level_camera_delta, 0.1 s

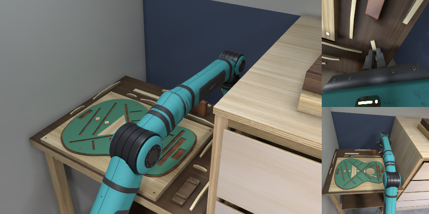R 253 814 1167, 0 100 0, 1 0 100, 9. Camera 822, -1 56 83, 100 2 0

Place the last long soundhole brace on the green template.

R451468475499506499491
